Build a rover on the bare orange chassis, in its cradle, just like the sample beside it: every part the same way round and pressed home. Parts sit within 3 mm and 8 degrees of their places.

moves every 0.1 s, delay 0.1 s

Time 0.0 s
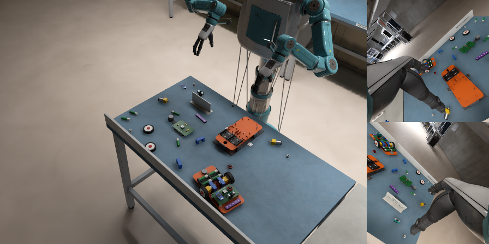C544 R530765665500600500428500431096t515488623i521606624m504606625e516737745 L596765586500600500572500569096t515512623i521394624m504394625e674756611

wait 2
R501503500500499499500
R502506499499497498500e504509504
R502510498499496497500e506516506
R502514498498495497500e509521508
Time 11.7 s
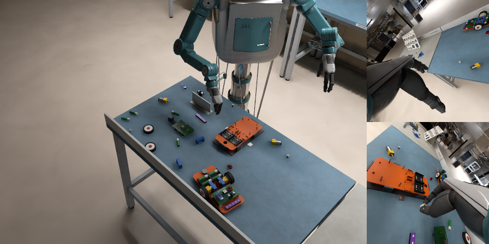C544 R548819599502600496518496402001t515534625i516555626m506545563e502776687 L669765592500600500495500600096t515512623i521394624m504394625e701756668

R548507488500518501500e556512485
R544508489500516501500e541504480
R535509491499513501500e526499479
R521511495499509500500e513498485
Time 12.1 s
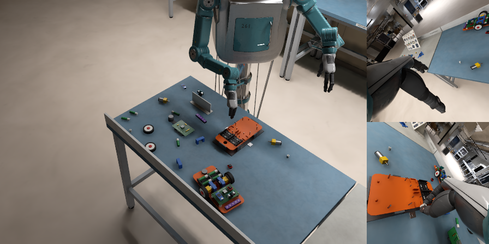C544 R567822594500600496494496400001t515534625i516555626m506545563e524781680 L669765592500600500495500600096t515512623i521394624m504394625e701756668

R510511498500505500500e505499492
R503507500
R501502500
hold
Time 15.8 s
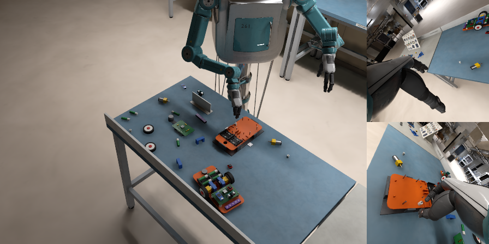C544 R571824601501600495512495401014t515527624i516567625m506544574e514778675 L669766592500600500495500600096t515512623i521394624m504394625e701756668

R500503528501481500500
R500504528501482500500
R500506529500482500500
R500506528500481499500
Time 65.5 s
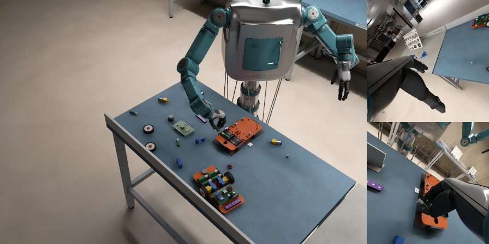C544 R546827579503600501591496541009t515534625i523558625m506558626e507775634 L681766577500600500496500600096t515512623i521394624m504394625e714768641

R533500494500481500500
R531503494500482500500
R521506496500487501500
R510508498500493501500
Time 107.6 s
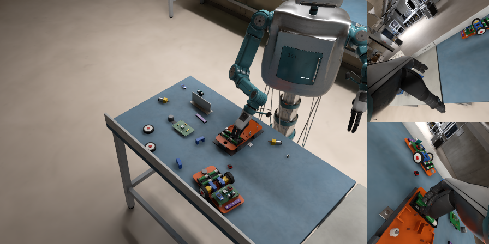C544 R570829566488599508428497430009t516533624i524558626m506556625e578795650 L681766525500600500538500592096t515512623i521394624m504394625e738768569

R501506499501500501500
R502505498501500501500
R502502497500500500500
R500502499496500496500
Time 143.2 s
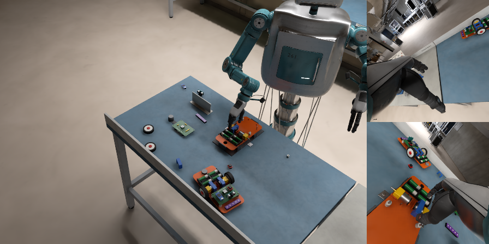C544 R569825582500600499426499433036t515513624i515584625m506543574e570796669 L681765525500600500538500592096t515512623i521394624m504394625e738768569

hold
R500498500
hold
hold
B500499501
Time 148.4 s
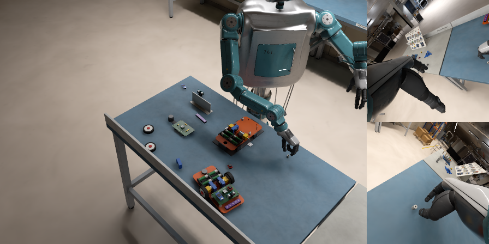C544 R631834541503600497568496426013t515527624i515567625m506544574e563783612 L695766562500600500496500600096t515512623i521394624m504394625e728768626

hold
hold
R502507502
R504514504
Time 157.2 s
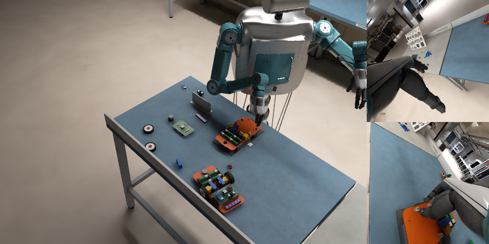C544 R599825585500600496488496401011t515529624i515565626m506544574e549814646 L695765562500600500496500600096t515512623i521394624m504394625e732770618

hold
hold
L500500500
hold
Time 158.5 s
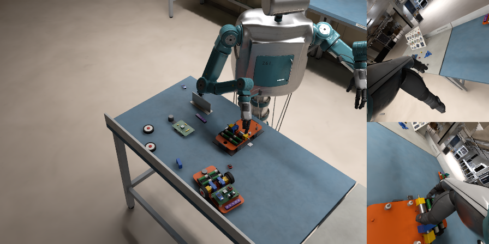C544 R578825574500600497496497400038t515511624i515583625m506544574e532811645 L695765562500600500496500600096t515512623i521394624m504394625e732770618

R450500474500494500500
R450500474500494500500
R449500474500494500500
R450500474500494500500
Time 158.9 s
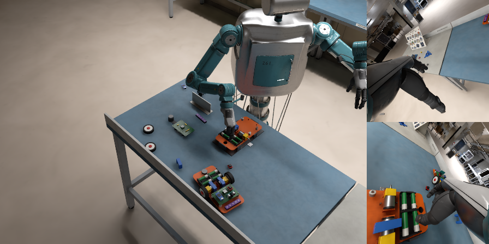C544 R556825563501600498506498400039t515510624i515583625m506544574e517803645 L695765562500600500496500600096t515512623i521394624m504394625e732770618

R450499474500494500500
R450499473500494500500
R450500473500494500500
R450500474500494500500
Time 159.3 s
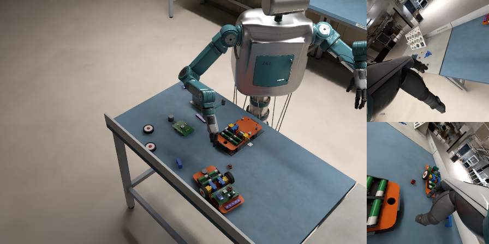C544 R535825552501600499515499401039t515510624i515583625m506544574e508794642 L695766562500600500496500600096t515512623i521394624m504394625e732770618

R450499474500494501500
R450500474500494501500
R451503474500494501500
R452506476500494501500
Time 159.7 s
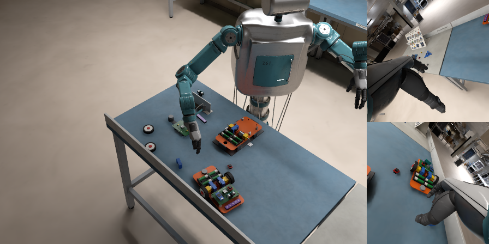C544 R513824540501600500524499403039t515510624i515583625m506544574e505787634 L695765562500600500496500600096t515512623i521394624m504394625e732770618

R459510479500495501500
R469513484500496501500
R481514491500497501500
R492512496500498501500
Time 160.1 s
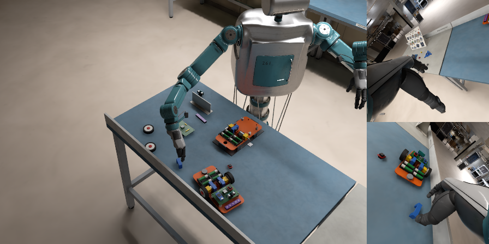C544 R496828531501600500532499405039t515510624i515583625m506544574e509780620 L695766562500600500496500600096t515512623i521394624m504394625e732770618

R497508499
hold
R500501500
hold
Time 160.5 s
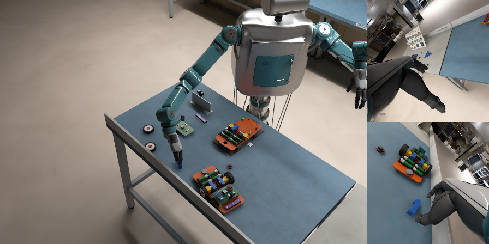C544 R494831530501600500534500406039t515510624i515583625m506544574e511778617 L695765562500600500496500600096t515512623i521394624m504394625e732770618

R501501500
R503506501
R506512502
R506516502
R504517502t500502500i500499500
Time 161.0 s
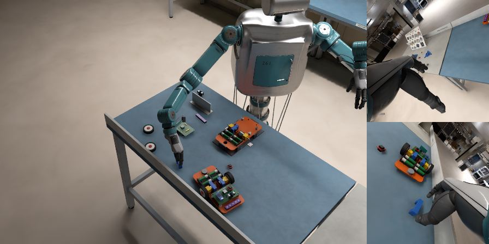C544 R495834531500600500533500406039t515510624i515583625m506544574e511780617 L695766562500600500496500600096t515512623i521394624m504394625e732770618

R502513501t500506500i500495500m500499499
R501509500t500502500i500498500m500499500
Rt500505500i500495500
Rt500499500i500501500
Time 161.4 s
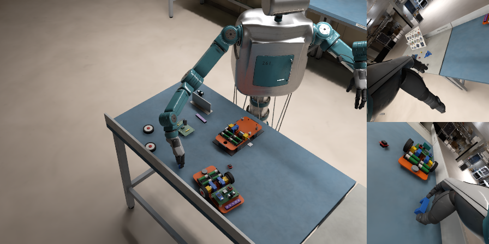C544 R496840531500600500533500406033t515514624i515580625m506543574e513782617 L695766562500600500496500600096t515512623i521394624m504394625e732770618

R500500500
R500500500501500501500t500503500i500496500
Ri500495500
R500500500500500500500t500505500
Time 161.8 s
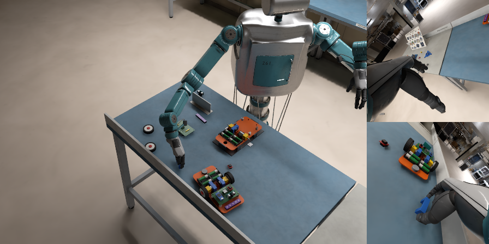C544 R496840531500600500533500406033t515514624i515580625m506543574e513782617 L695766562500600500496500600096t515512623i521394624m504394625e732770618

R500500500t500504500i500495500
Rt500504500i500495500
hold
Rt501512498i501489498m501500498
Rt502520496i502481496m501500497
R500496500t501521495i502480495m500500497
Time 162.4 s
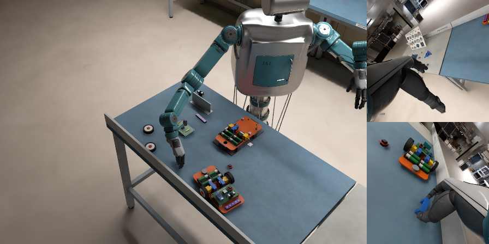C544 R496840531500600500533500406026t515518625i515575626m506543574e513782617 L695766562500600500496500600096t515512623i521394624m504394625e732770618

R500490500t501522495i502478495m500500497
R500485500m500500497
R500485500m500500497
R500489500t502522495m500500497
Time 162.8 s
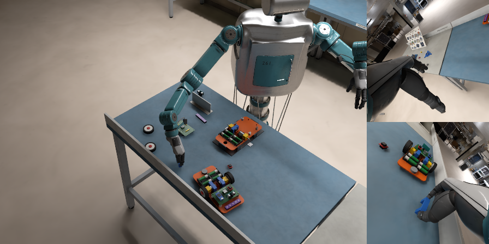C544 R496836531500600500533500406024t515520624i514574625m506543570e512781618 L695766562500600500496500600096t515512623i521394624m504394625e732770618

hold
Rm500500497
hold
hold
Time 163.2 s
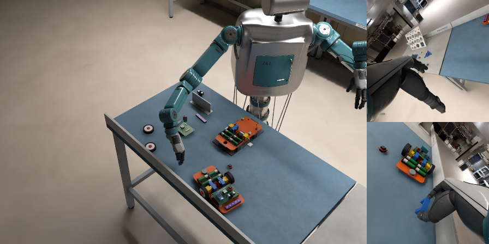C544 R496833531500600500533500406024t515520624i514574625m506543566e511781619 L695766562500600500496500600096t515512623i521394624m504394625e732770618

Rm500501498
R500501500e501496499 L500501500e502498503
Re503492497 Le502496506
Re506489496 Le502495508
Re507487495 Le501494509
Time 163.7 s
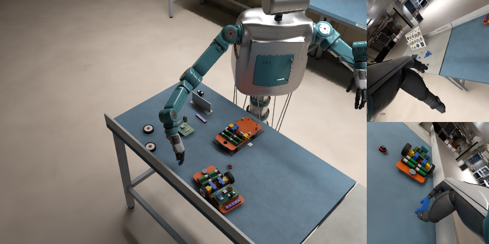C544 R496834531500600500533500406024t515520624i514574625m506544564e511779618 L695766562500600500496500600096t515512623i521394624m504394625e733769619

Re508484494 Le502493510
Re508481492 Le502492511
Re509479491 Le501492511
Re510478489 Le501492510
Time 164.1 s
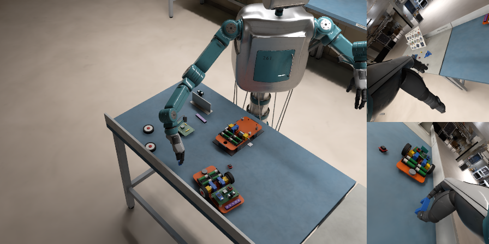C544 R496834531500600500533500406024t515520624i514574625m506544564e515772616 L695766562500600500496500600096t515512623i521394624m504394625e733766623

R500500500e510477487 Le501492509
Rt501522495m500501499e509476486 Le501493507
Re509476485 L500499500
R500499500e507480487
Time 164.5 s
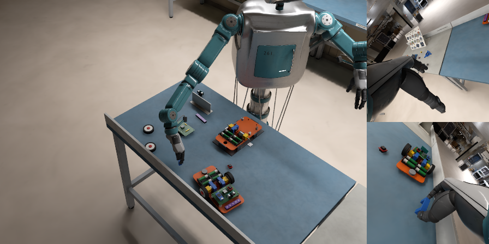C544 R496834531500600500534500406025t515520624i514574625m506544563e519762610 L695766562500600500496500600096t515512623i521394624m504394625e734763627

Re503489493
hold
hold
hold
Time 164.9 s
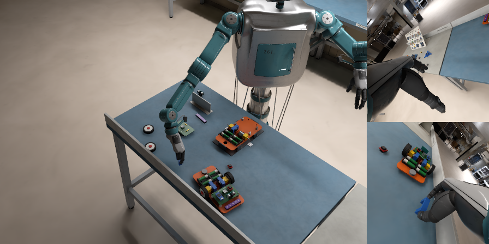C544 R496833531500600500534500406025t515520624i514574625m506545563e521757607 L695766562500600500496500600096t515512623i521394624m504394625e734762628

R501499500500501500500e493520516
R507498503e488534531
R511499507
R515496509500502500500
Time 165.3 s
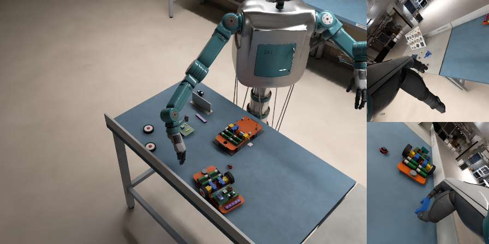C544 R498833532500600501533501405025t515520624i514574625m506545563e518764613 L695765562500600500496500600096t515512623i521394624m504394625e734762628

R524495512500504500500
R532494516500506500500
R540492521499508499500
R547490524499511499500
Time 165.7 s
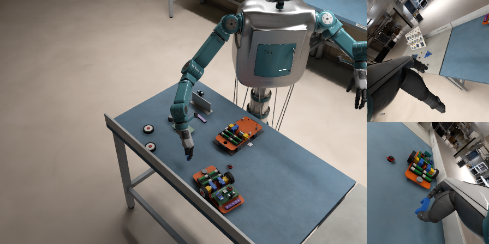C544 R509831538499600501526501403025t514520624i514574625m506545563e513774628 L695765562500600500496500600096t515512623i521394624m504394625e734762628

R551489526500513499500
R552489526500515499500
R551489525500517499500
R550489525500519499500
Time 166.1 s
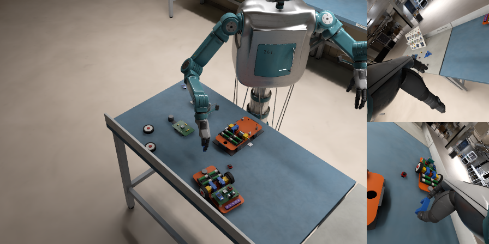C544 R530827549499600500506500400025t514520624i514574625m506545563e512782643 L695765562500600500496500600096t515512623i521394624m504394625e734762628

R547490524500520499500t500522495i504478494
R544491522500520500500
R541492521500519500500
R539492520501519500500
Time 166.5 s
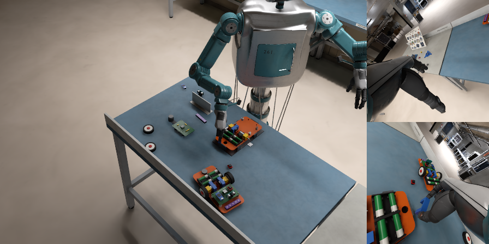C544 R550822559500600500477500403025t513520624i516573625m506545563e523791648 L695765562500600500496500600096t515512623i521394624m504394625e734762628

R537494519501520500500
R536495517500520500500
R534498517500519500500t504522495
R533500516501519500500e535507495
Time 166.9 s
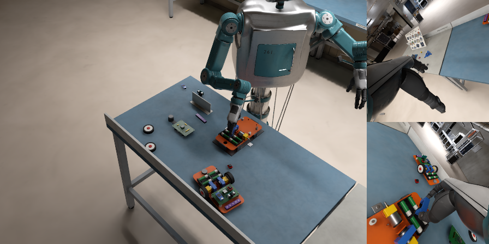C544 R565820567500600499449500414025t512520624i516573625m506545563e539798647 L695765562500600500496500600096t515512623i521394624m504394625e734762628

R529506514501519501500e531505495
R523511512500518501500e528504499
R514514508500512500500
R505514503501505500500
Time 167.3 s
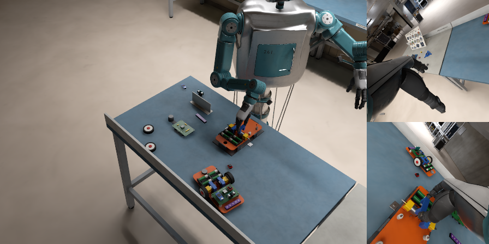C544 R576823573500600500428500431025t514519624i516573625m506545563e553801646 L695766562500600500496500600096t515512623i521394624m504394625e734762628

R500509500 L500500500
hold
hold
hold
R501502500500503500500t504522495
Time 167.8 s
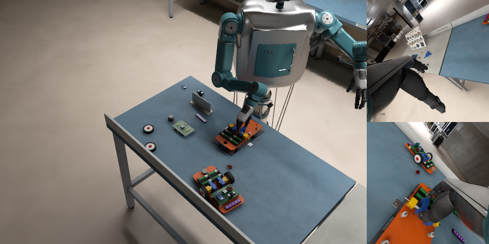C544 R577826574500600500426500432025t514519624i516573625m506545563e555801647 L695765562500600500496500600096t515512623i521394624m504394625e734762628

R501504499500505501500
hold
R501501500
R500503500
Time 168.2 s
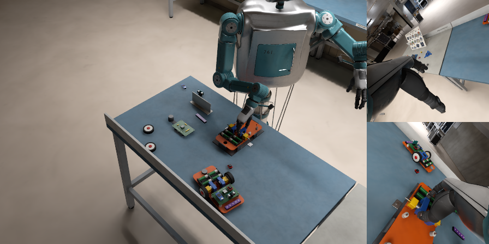C544 R577827573499600500424499436025t515519624i516573625m506545563e557801647 L695766562500600500496500600096t515512623i521394624m504394625e734762628

R500505500
R500505500500501500500
R500504500
R500504500
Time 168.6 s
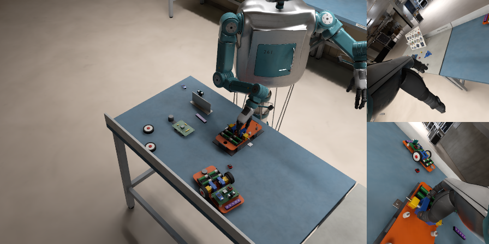C544 R577828573499600500423499436025t515519624i516573625m506545563e557801647 L695765562500600500496500600096t515512623i521394624m504394625e734762628

hold
hold
R500501500
R500498500
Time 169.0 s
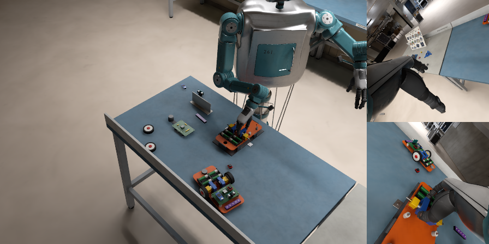C544 R577829573499600500423499436025t515519624i516573625m506545563e557801647 L695765562500600500496500600096t515512623i521394624m504394625e734762628

R500497500
R500496500
R500495501
R500495501
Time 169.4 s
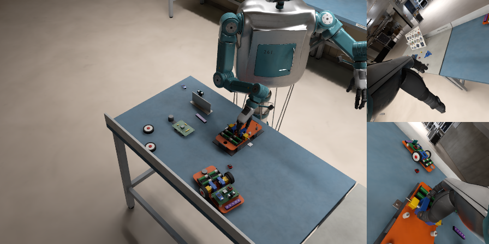C544 R577827573499600501423500436025t515519624i516573625m506545563e557801647 L695766562500600500496500600096t515512623i521394624m504394625e734762628

hold
hold
hold
R499501500500498500500
R499503500501496501500
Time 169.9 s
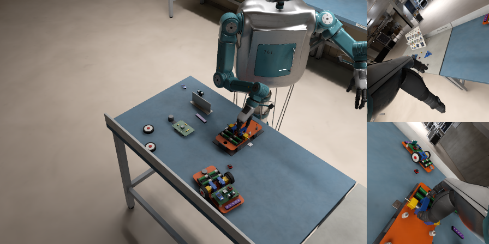C544 R577826573499600500423499436025t515519624i516573625m506545563e557801647 L695765562500600500496500600096t515512623i521394624m504394625e734762628

R499504500
R500505500500498500500
R500506500
R500505500500500500500t503522495i501479495
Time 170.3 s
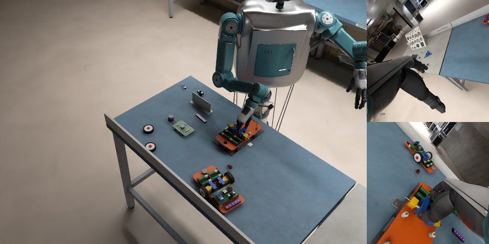C544 R577828573498600501426499433025t515519624i516573625m506545563e556801647 L695766562500600500496500600096t515512623i521394624m504394625e734762628

hold
hold
R500500500
hold
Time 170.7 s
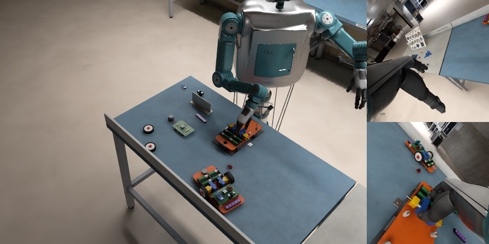C544 R577829573498600501426499433025t515519624i515573625m506545563e556801648 L695766562500600500496500600096t515512623i521394624m504394625e734762628

R500501500t504527493i504475493
R500504500t505540485i506462485m500500501
R500509500t506543483i507459483
R500511500t505544482i506458481
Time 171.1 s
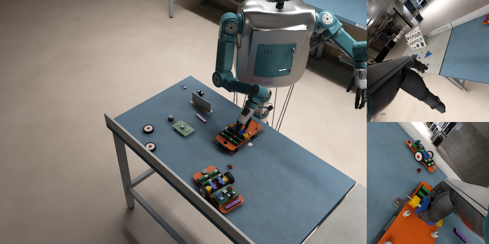C544 R577830573498600501426499433024t516520624i516573625m506545563e556801648 L695765562500600500496500600096t515512623i521394624m504394625e734762628

R500510500
R499510500m500500499
hold
hold
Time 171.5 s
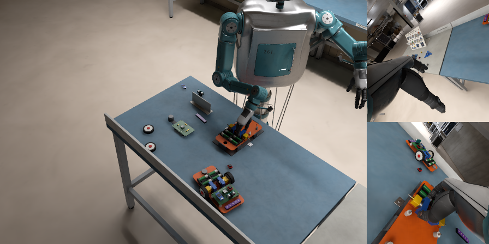C544 R577832573498600500426499433024t515520624i515573625m506545563e556801649 L695765563500600500496500600096t515512623i521394624m504394625e734762628

R500504500
R500501500t503534489i505467489
R500501500t501512498i502488498
R500501500t500499500i499500500
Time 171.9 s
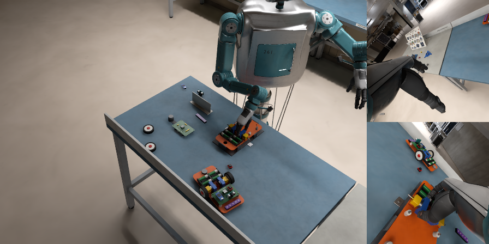C544 R577831574498600501426499433024t516520624i517573625m506545563e556801648 L695766562500600500496500600096t515512623i521394624m504394625e734762628

Rt499499500i498501500
Rt499498500i499501500
Rt500498500i500502500
Rt500494500i500505500m500499502
Rt500494500i500507500m500499506
